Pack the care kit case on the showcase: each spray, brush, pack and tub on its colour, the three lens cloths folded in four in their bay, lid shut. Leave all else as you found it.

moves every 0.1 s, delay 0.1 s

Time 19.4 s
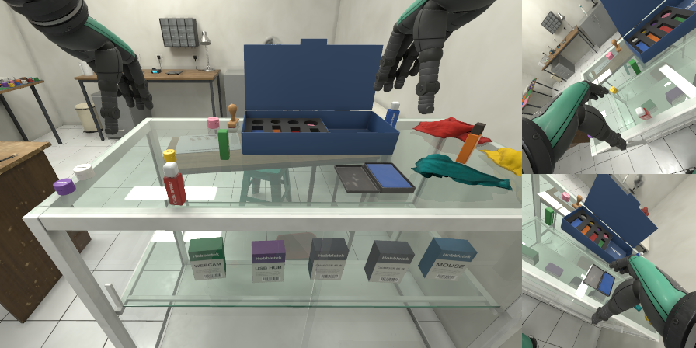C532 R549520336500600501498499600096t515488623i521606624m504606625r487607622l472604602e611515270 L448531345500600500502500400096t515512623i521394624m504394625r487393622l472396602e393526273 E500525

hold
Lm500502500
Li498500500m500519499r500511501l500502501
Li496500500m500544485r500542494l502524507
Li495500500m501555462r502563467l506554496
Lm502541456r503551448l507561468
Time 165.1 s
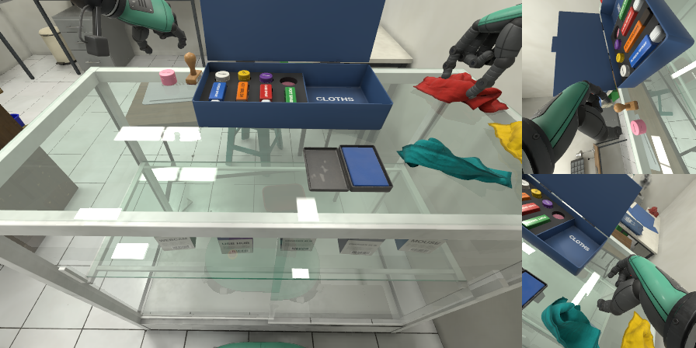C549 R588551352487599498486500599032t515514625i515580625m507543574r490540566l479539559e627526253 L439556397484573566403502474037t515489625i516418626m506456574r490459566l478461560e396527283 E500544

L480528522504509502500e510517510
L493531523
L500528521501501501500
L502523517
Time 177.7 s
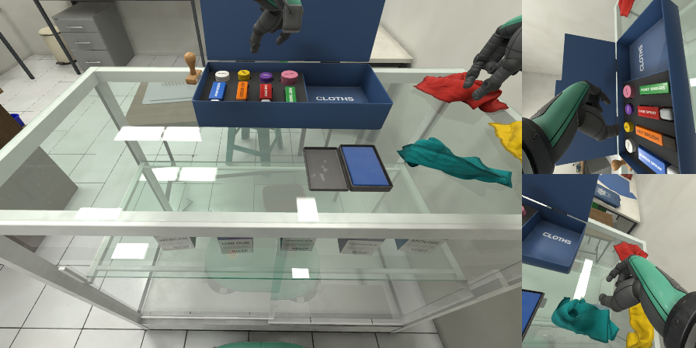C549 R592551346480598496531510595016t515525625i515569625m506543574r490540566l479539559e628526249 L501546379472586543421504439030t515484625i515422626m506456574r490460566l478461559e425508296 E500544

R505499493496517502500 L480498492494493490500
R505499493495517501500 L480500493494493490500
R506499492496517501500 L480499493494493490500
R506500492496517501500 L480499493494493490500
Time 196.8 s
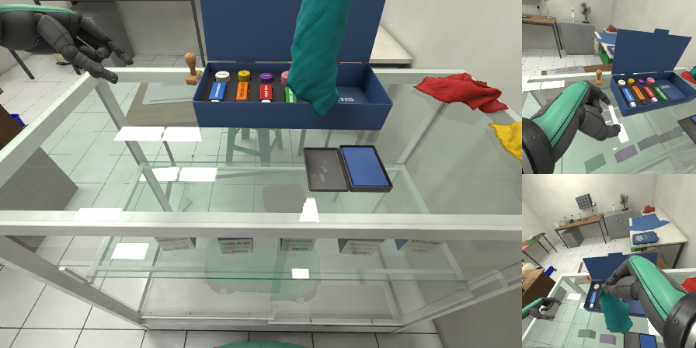C549 R525484349424564513517500599000t509543625i517548624m506545563r490543556l478542551e610504272 L440546351570571500500500400030t515484625i515422626m506456574r490460566l478461559e376530249 E500544

hold
hold
hold
hold
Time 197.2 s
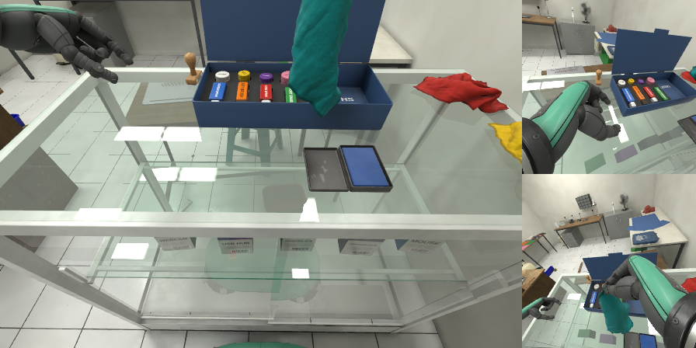C549 R525484349424564513517500599000t509543625i517548624m506545563r490543556l478542551e610504272 L440546351570571500500500400030t515484625i515422626m506456574r490460566l478461559e376530249 E500544

hold
hold
hold
hold
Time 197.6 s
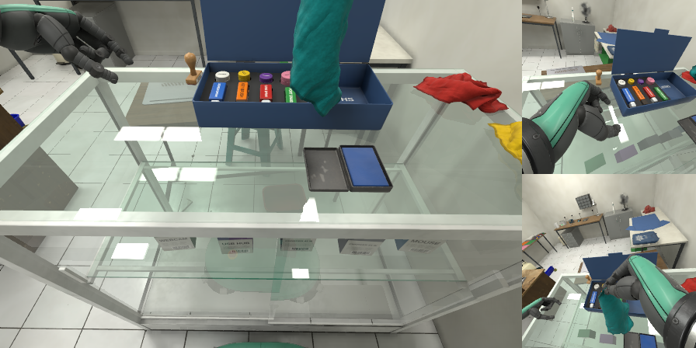C549 R525484349424564513517500599000t509543625i517548624m506545563r490543556l478542551e610504272 L440546351570571500500500400030t515484625i515422626m506456574r490460566l478461559e376530249 E500544

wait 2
B498504500
B496510500
B493517500
B491524500
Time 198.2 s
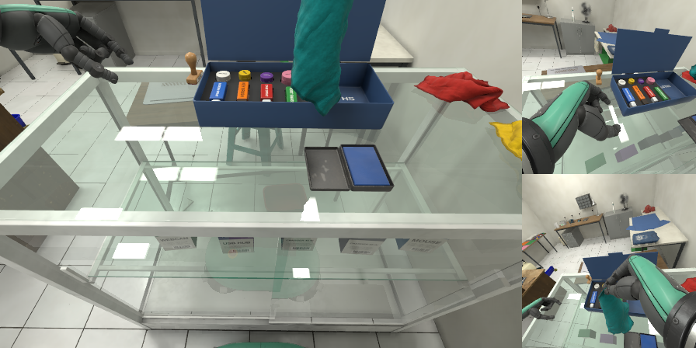C549 R526484349424564513517500599000t509543625i517548624m506545563r490543556l478542551e608504271 L440546351570571500500500400030t515484625i515422626m506456574r490460566l478461559e373530248 E500544

B488530500
B486535500
B484539500
B483543499
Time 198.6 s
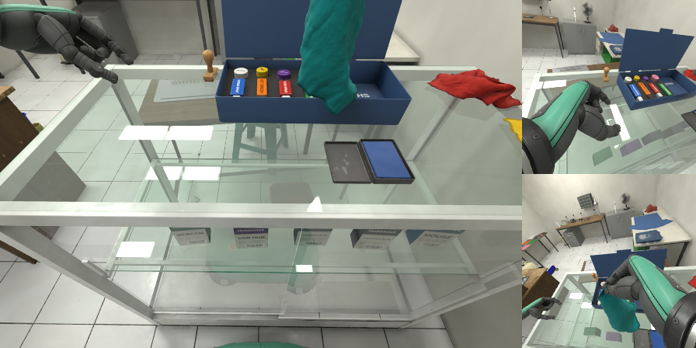C549 R525484349424564513517500599000t509543625i517548624m506545563r490543556l478542551e610504272 L440546351570571500500500400030t515484625i515422626m506456574r490460566l478461559e375530249 E500544

B482546499
B481547500
B481547500
B481547500
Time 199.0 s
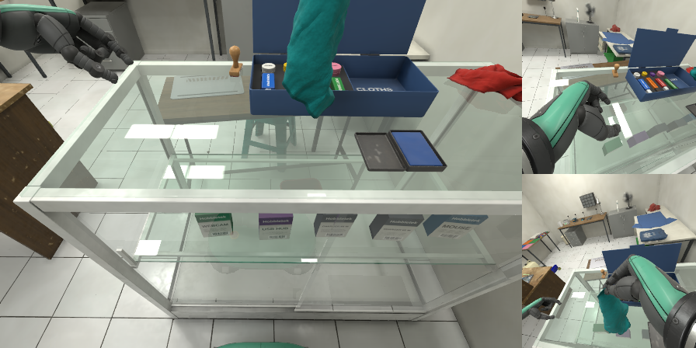C549 R525484349424564513517500599000t509543625i517548624m506545563r490543556l478542551e608504271 L440546351571571500500500400030t515484625i515422626m506456574r490460566l478461559e373530248 E500544

B482546500
B483543500
B485539500
B486535500
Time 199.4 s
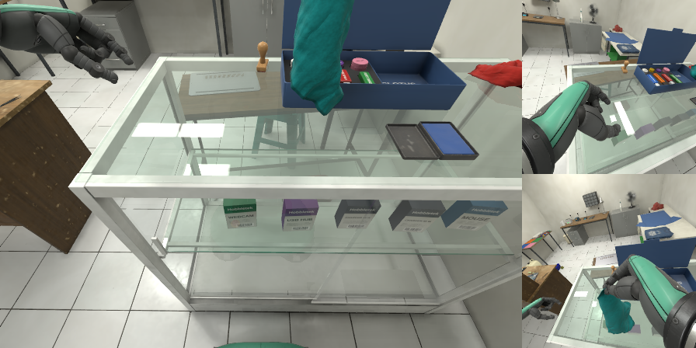C549 R525483349425564513517500599000t509543625i517548624m506545563r490543556l478542551e609504271 L440546351571571500500500400030t515484625i515422626m506456574r490460566l478461559e374530249 E500544

B488530500
B490524499
B493517500
B496511500
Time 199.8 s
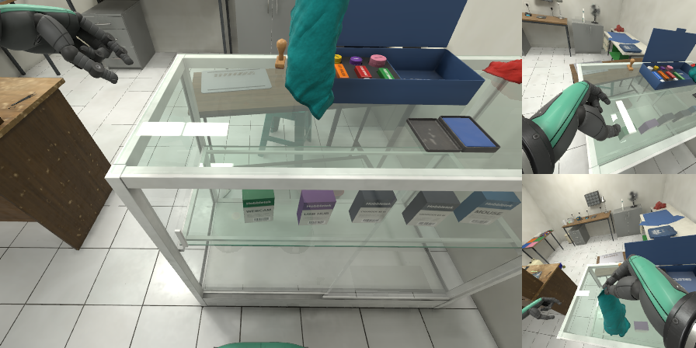C549 R525483349425565513517500599000t509543625i517548624m506545563r490543556l478542551e611504272 L440546351571571500500500400030t515484625i515422626m506456574r490460566l478461559e376530250 E500544

hold
hold
hold
hold
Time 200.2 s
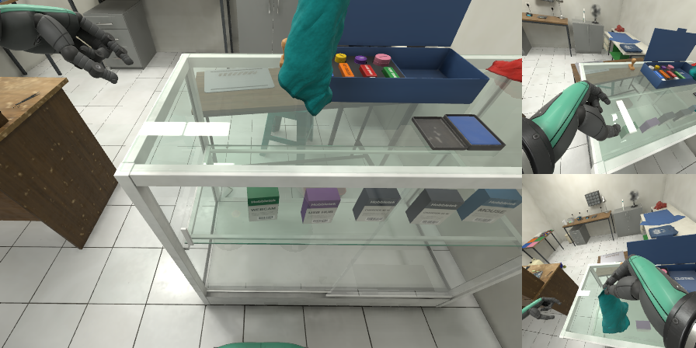C549 R525484349425564513517500599000t509543625i517548624m506545563r490543556l478542551e610504272 L440546351571571500500500400030t515484625i515422626m506456574r490460566l478461559e376530249 E500544

hold
hold
hold
hold
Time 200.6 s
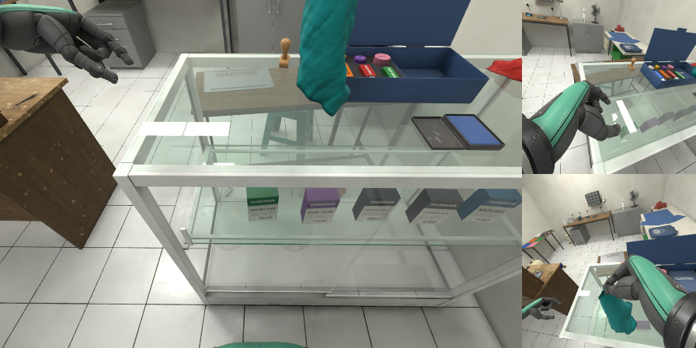C549 R525483349425564513517500599000t509543625i517548624m506545563r490543556l478542551e611504272 L440546351571571500500500400030t515484625i515422626m506456574r490460566l478461559e376530249 E500544

hold
hold
hold
hold
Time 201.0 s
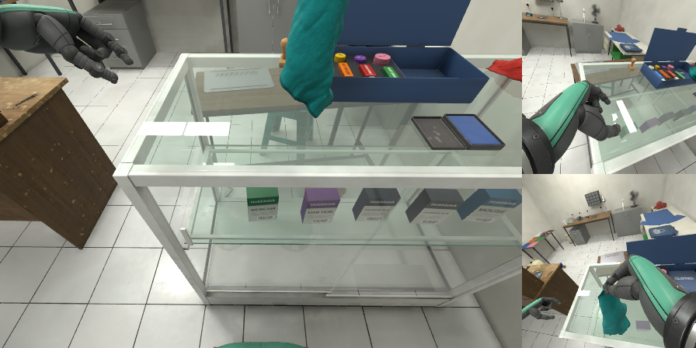C549 R525484349424564513517500599000t509543625i517548624m506545563r490543556l478542551e610504272 L440546351570571500500500400030t515484625i515422626m506456574r490460566l478461559e376530249 E500544

hold
E500491
E500468
E500440
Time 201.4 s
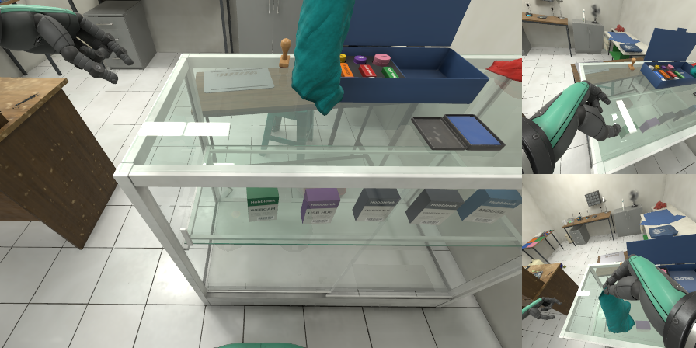C548 R525484349424564513517500599000t509543625i517548624m506545563r490543556l478542551e610504272 L440546351570571500500500400030t515484625i515422626m506456574r490460566l478461559e376531249 E500543

E500422
E500426
E500450
hold
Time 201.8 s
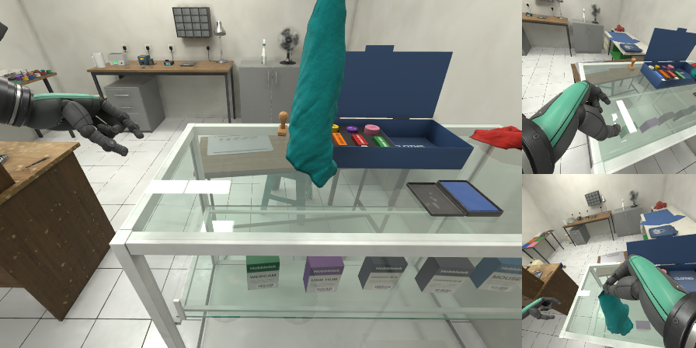C531 R525490346424564513517500599000t509543625i517548624m506545563r490543556l478542551e610510269 L440552348570571500500500400030t515484625i515422626m506456574r490460566l478461559e376536246 E500526

hold
hold
hold
hold
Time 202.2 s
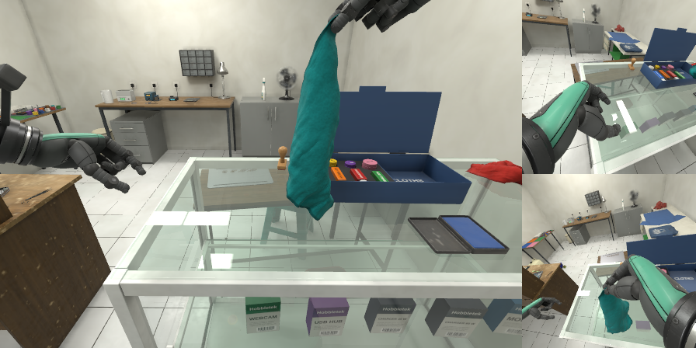C528 R525491346424564513517500599000t509543625i517548624m506545563r490543556l478542551e610511269 L440553348570571500500500400030t515484625i515422626m506456574r490460566l478461559e376537246 E500523

hold
hold
hold
hold
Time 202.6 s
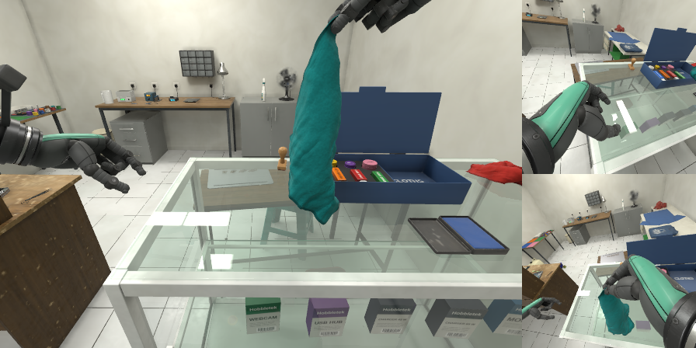C528 R525491346424564513517500599000t509543625i517548624m506545563r490543556l478542551e610511269 L440553348570571500500500400030t515484625i515422626m506456574r490460566l478461559e376537246 E500523

hold
hold
hold
hold
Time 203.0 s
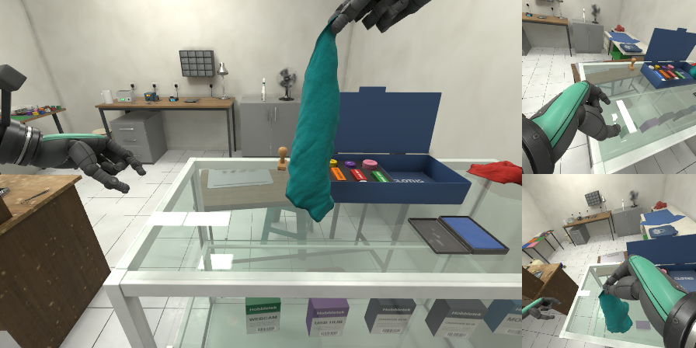C528 R525491346424564513517500599000t509543625i517548624m506545563r490543556l478542551e610511269 L440553348570571500500500400030t515484625i515422626m506456574r490460566l478461559e376537246 E500523

hold
hold
hold
hold
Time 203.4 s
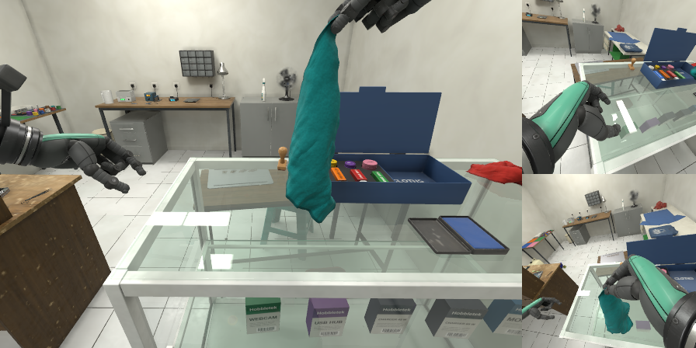C528 R525491346424564513517500599000t509543625i517548624m506545563r490543556l478542551e610511269 L440553348570571500500500400030t515484625i515422626m506456574r490460566l478461559e376537246 E500523

hold
hold
hold
hold
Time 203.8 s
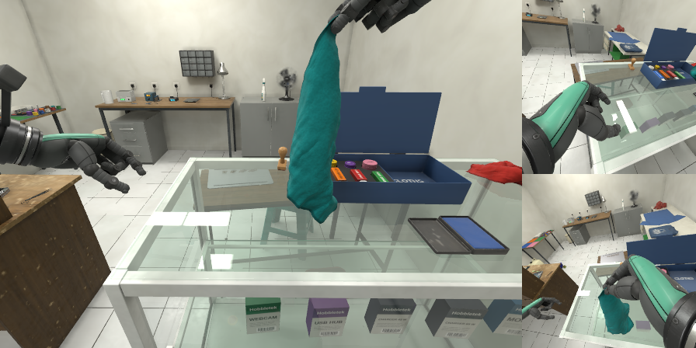C528 R525491346424564513517500599000t509543625i517548624m506545563r490543556l478542551e610511269 L440553348570571500500500400030t515484625i515422626m506456574r490460566l478461559e376537246 E500523

hold
hold
hold
hold
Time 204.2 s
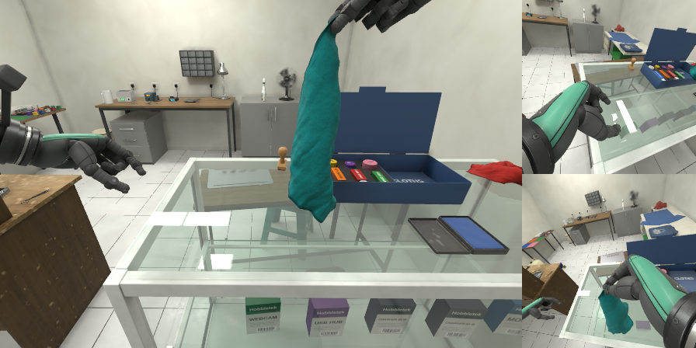C528 R525491346424564513517500599000t509543625i517548624m506545563r490543556l478542551e610511269 L440553348570571500500500400030t515484625i515422626m506456574r490460566l478461559e376537246 E500523

hold
hold
hold
hold
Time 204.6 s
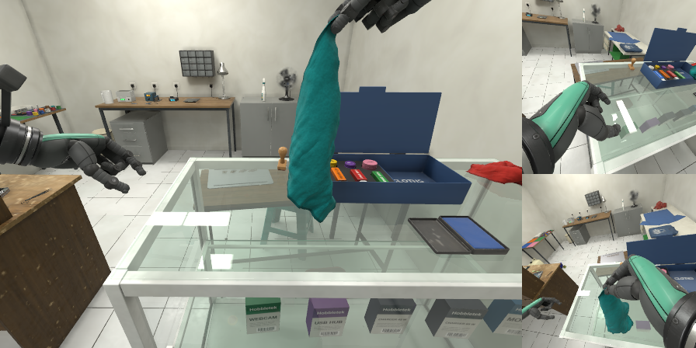C528 R525491346424564513517500599000t509543625i517548624m506545563r490543556l478542551e610511269 L440553348570571500500500400030t515484625i515422626m506456574r490460566l478461559e376537246 E500523

hold
hold
hold
hold
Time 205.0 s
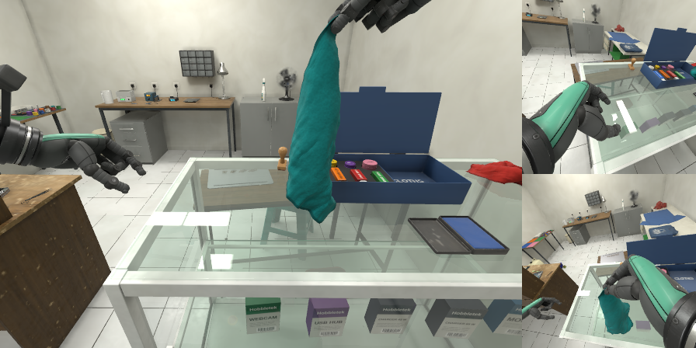C528 R525491346424564513517500599000t509543625i517548624m506545563r490543556l478542551e610511269 L440553348570571500500500400030t515484625i515422626m506456574r490460566l478461559e376537246 E500523

hold
hold
hold
hold
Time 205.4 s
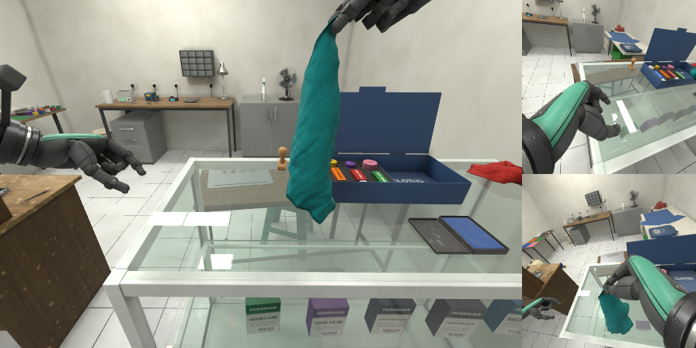C528 R525491346424564513517500599000t509543625i517548624m506545563r490543556l478542551e610511269 L440553348570571500500500400030t515484625i515422626m506456574r490460566l478461559e376537246 E500523

hold
hold
hold
R500500500500499500500 L502499501500501499500t500496500i500504500
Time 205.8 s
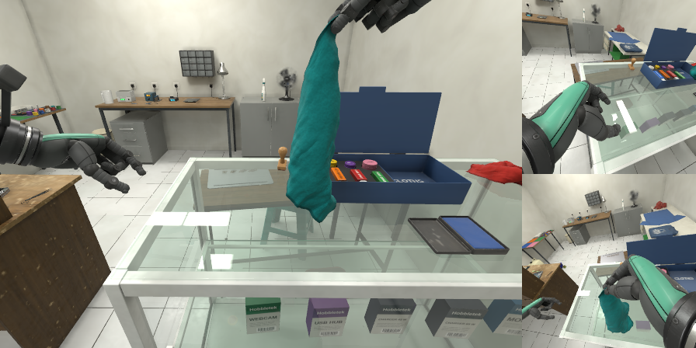C528 R525491346424564513517500599000t509543625i517548624m506545563r490543556l478542551e610511269 L440553348570571500500500400030t515484625i515422626m506456574r490460566l478461559e376537246 E500523

R500500500500497500500 L505499502500502499500t500495500i500506500
R499500500500496499500 L508498503499503498500t500495500i500506500
R499501500500495499500 L510498503499504497500t500495500i500506500
R498501500501493499500 L512497505499504496500t500499500i500502500
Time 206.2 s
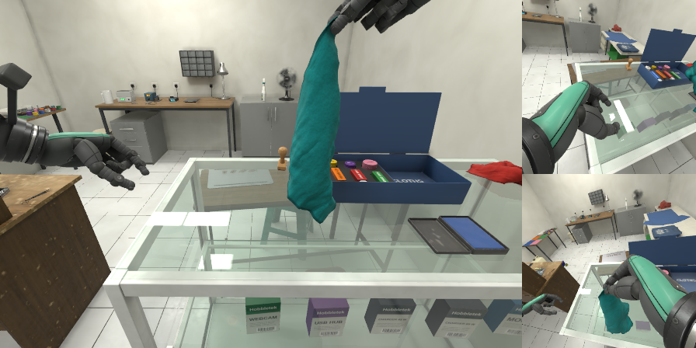C528 R525491346425565509511500599000t509543625i517548624m506545563r490543556l478542551e610512270 L443552349573569496496499400021t515479625i515428626m507456574r490460566l478461559e376537249 E500523

R498501500501492499500 L514496506499505495500t501495499i501506499r500500499
R498502500500490498500 L517495507498507494500t500498500i500501500r501500500
R498502500500489498500 L519496507498508493500t500497499i500504499
R498502500501488498500 L521496508498508493500t499500500i500499500r500500501
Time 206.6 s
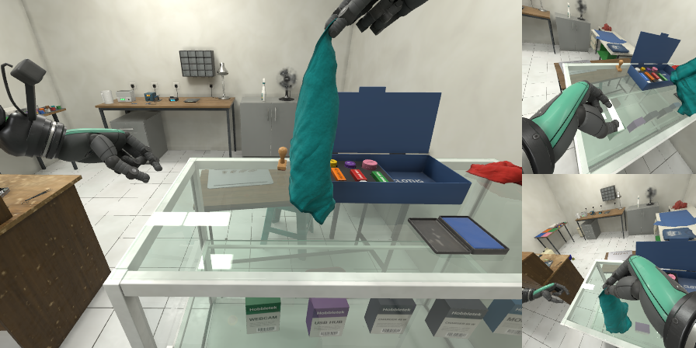C528 R524492345426567499497499600000t508543625i517548624m506545563r490543556l478542551e609513272 L450551352577562488487497401016t515475624i515432625m507456574r491460566l478461559e379537256 E500523

R497502500501488498500 L522495509498508493500i500499500
R497502499500488498500 L522495509498508493500
R497503499500488498500 L522495509498509492500
R497502499501487498500 L523495509498509492500
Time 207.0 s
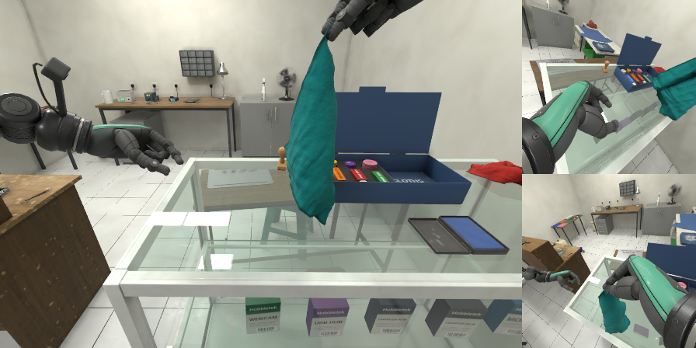C528 R523493344429569486480499598000t508543625i517547624m506545563r490543556l478542551e606514276 L459548355581553476474496403017t515476624i515431625m507456574r490460566l478461559e384539266 E500523

R496502500501487498500 L523496509498508493500e515500522
R497502500500488498500 L522495509498508493500e516502521
R497502500500488498500 L522494508498508493500e518508522
R497502499501488498500 L522495508498508493500e520514521
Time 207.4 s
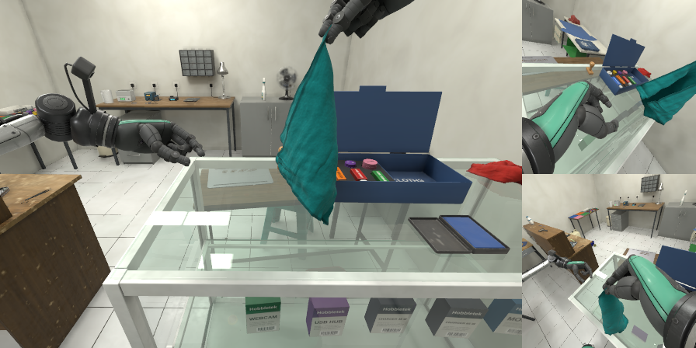C528 R522494344435571474462499592000t508543625i517547624m506545563r490543556l478542551e602514280 L469546358583544464462497408017t515476624i515431625m507456574r490460566l478461559e391540275 E500523

R497502499501489498500i503483492 L521496508499508493500e521513520
R497502499500490498500 L519497507499507493500e521512519
R497502500500491498500 L516497506498506494500e520512517
R497501499501492499500 L513497505498505496500e518510514
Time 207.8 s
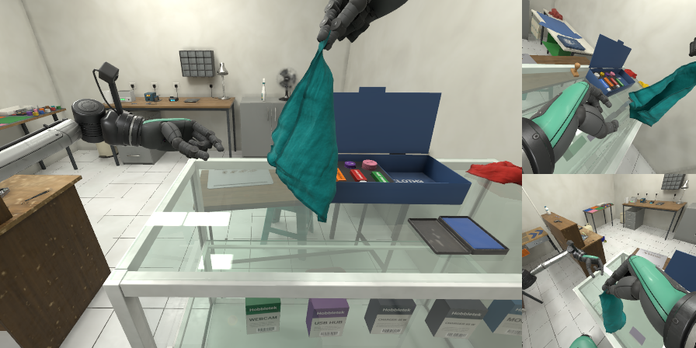C528 R521495344442573465448500586000t507545624i518544623m506545563r490543556l478542551e597514284 L477545361582535455452499412017t515476624i515431625m507456574r490460566l478461559e400546284 E500523

R498501499501494499500 L511498504499504497500e515508511
R499500499500496499500 L508497503500503497500e512505508
R499499499500497499500 L506498502500502498500e509504505
hold
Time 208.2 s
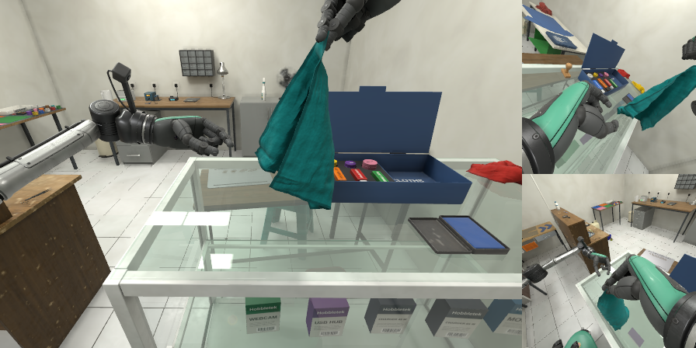C528 R521496343445574461442500582000t507545624i518544623m506545563r490543556l478542551e595514285 L480543363581531450448500415017t515476624i515431625m507456574r490460566l478461559e405548288 E500523

L501500500
R500500500
hold
hold
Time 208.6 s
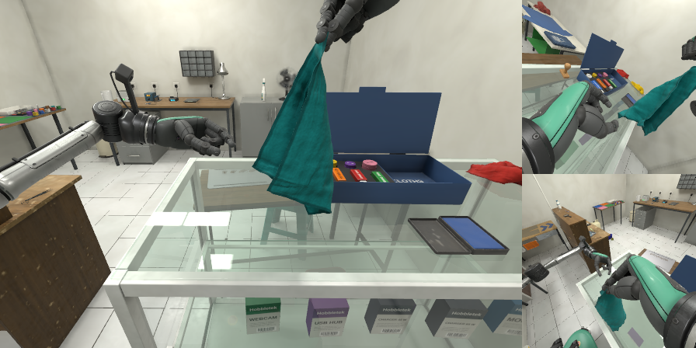C528 R521496343446574461442500581000t507545624i518544623m506545563r490543556l478542551e594514285 L481544363581531450448500415017t515476624i515431625m507456574r490460566l478461559e406548288 E500523

hold
hold
hold
hold
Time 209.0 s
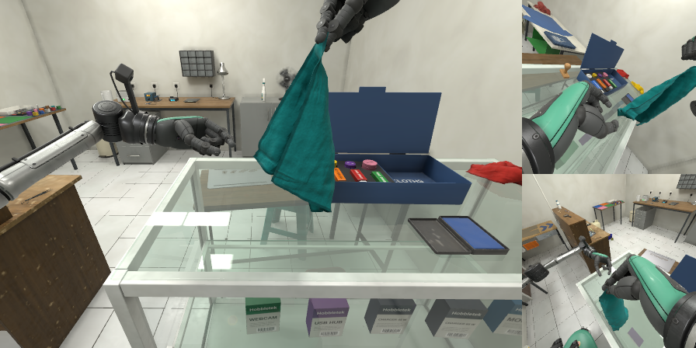C528 R521496343446574461442500581000t507545624i518544623m506545563r490543556l478542551e595514285 L481544363581531450448500415017t515476624i515431625m507456574r490460566l478461559e406548288 E500523

hold
hold
hold
hold
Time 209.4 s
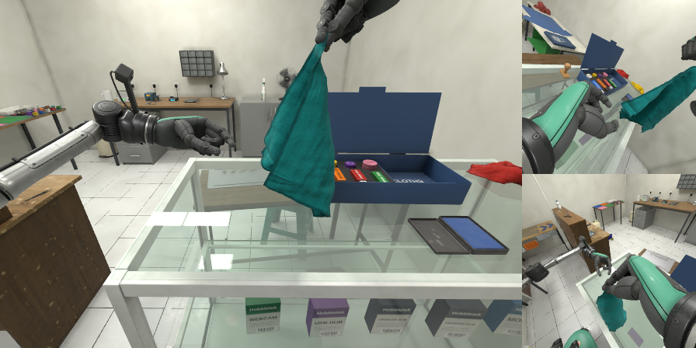C528 R521496343446574461442500581000t507545624i518544623m506545563r490543556l478542551e595514285 L481544363581531450448500415017t515476624i515431625m507456574r490460566l478461559e406548288 E500523

hold
hold
hold
hold
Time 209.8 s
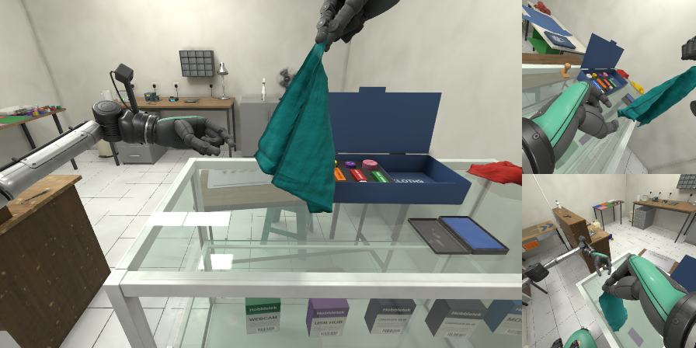C528 R521496343446574461442500581000t507545624i518544623m506545563r490543556l478542551e595514285 L481544363581531450448500415017t515476624i515431625m507456574r490460566l478461559e406548288 E500523

hold
hold
hold
hold
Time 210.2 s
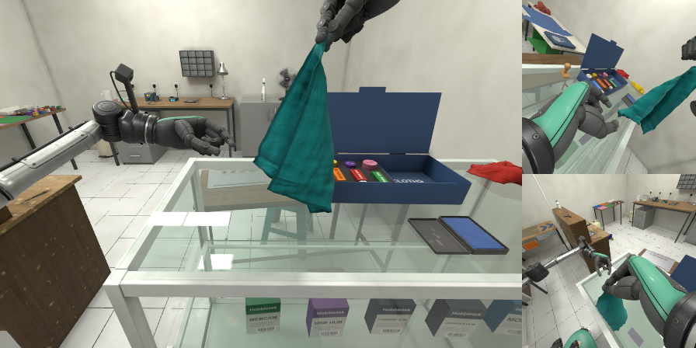C528 R521496343446574461442500581000t507545624i518544623m506545563r490543556l478542551e595514285 L481544363581531450448500415017t515476624i515431625m507456574r490460566l478461559e406548288 E500523

hold
hold
hold
hold
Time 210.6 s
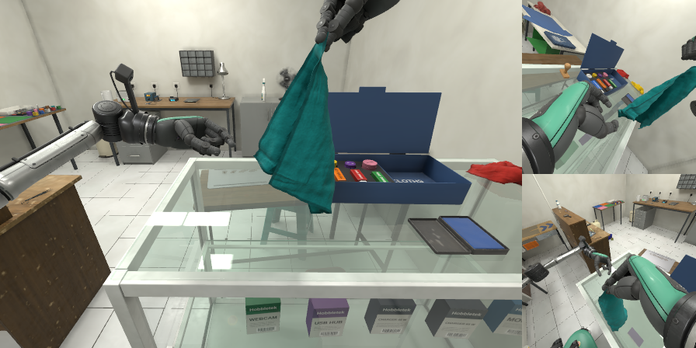C528 R521496343446574461442500581000t507545624i518544623m506545563r490543556l478542551e595514285 L481544363581531450448500415017t515476624i515431625m507456574r490460566l478461559e406548288 E500523

hold
hold
hold
hold
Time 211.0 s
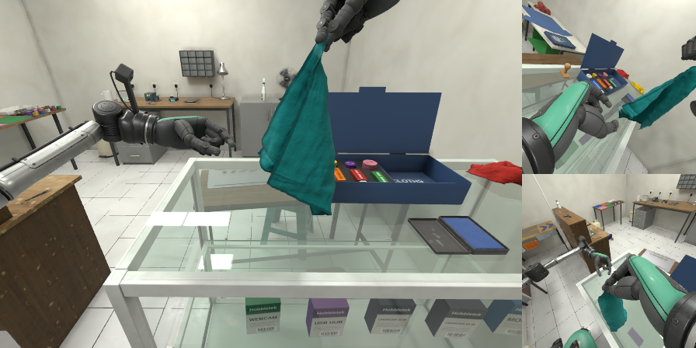C528 R521496343446574461442500581000t507545624i518544623m506545563r490543556l478542551e595514285 L481544363581531450448500415017t515476624i515431625m507456574r490460566l478461559e406548288 E500523

hold
hold
hold
hold
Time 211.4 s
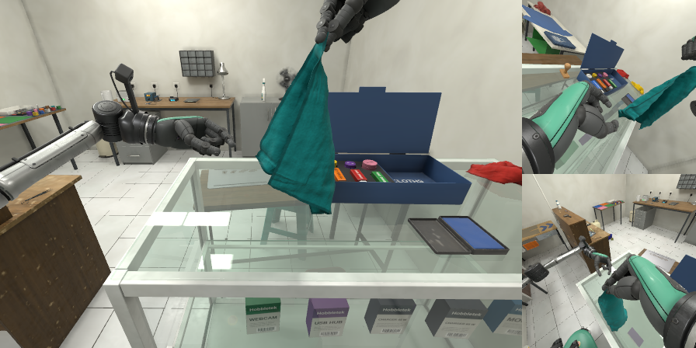C528 R521496343446574461442500581000t507545624i518544623m506545563r490543556l478542551e595514285 L481544363581531450448500415017t515476624i515431625m507456574r490460566l478461559e406548288 E500523

hold
hold
hold
hold
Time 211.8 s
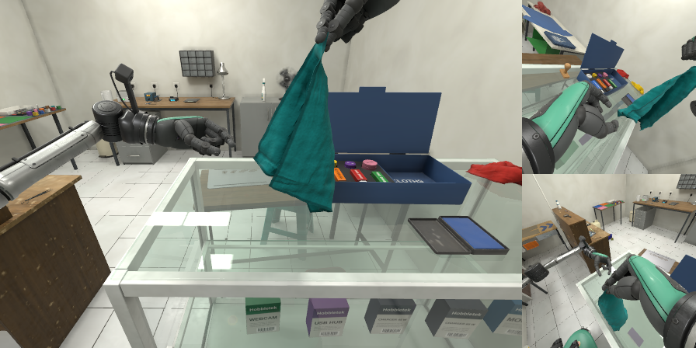C528 R521496343446574461442500581000t507545624i518544623m506545563r490543556l478542551e595514285 L481544363581531450448500415017t515476624i515431625m507456574r490460566l478461559e406548288 E500523

hold
hold
hold
hold
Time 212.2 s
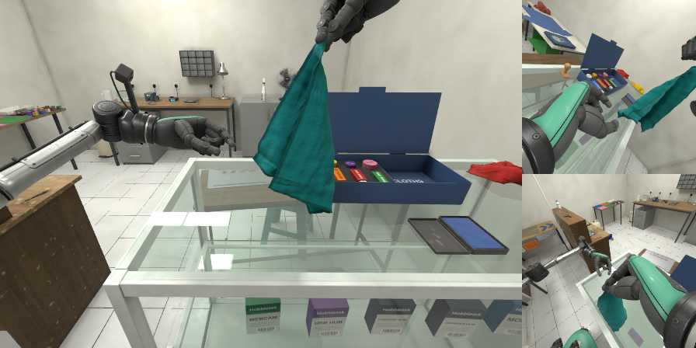C528 R521496343446574461442500581000t507545624i518544623m506545563r490543556l478542551e595514285 L481544363581531450448500415017t515476624i515431625m507456574r490460566l478461559e406548288 E500523

hold
hold
hold
hold
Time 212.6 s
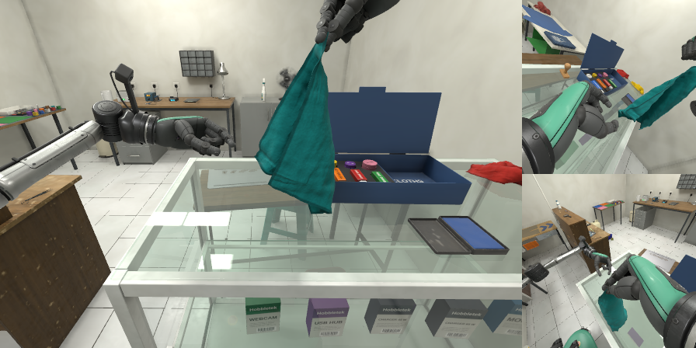C528 R521496343446574461442500581000t507545624i518544623m506545563r490543556l478542551e595514285 L481544363581531450448500415017t515476624i515431625m507456574r490460566l478461559e406548288 E500523

hold
hold
hold
hold
